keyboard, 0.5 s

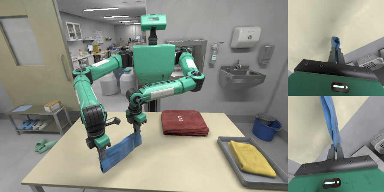R -203 474 419, 0 100 0, 71 0 -70, 7. L -56 470 566, 0 100 0, 70 0 -71, 6. Base. Camera 679, -2 42 91, 100 4 0

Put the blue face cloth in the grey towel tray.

R> d3 f1 s9 q2 x1 L> a2 s4 q2
